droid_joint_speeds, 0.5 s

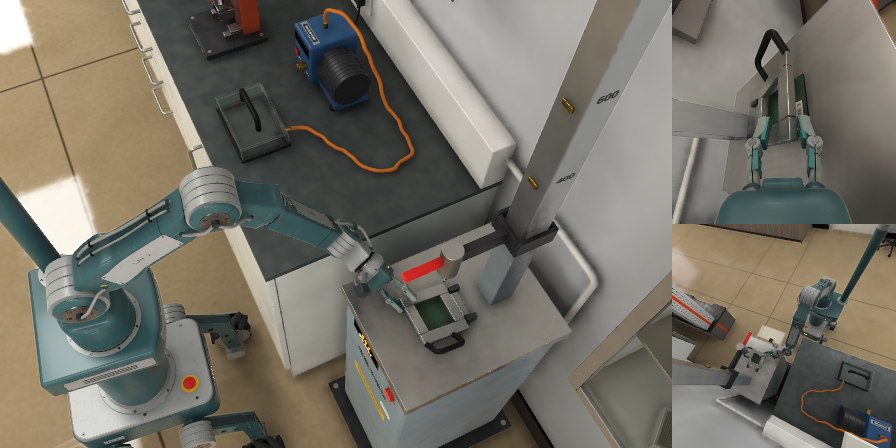R joints 3 50 93 -104 50 11, 668 -181 67, 50 -77 -40, -70 -9 -70, 30. Base. Camera 334 -702 1439, 16 48 -86, 95 -32 0

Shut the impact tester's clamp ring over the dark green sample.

[0.01, -0.05, 0.19, -0.13, 0.03, 0.18, 0.58, 0.000, 0.000, 0.000]
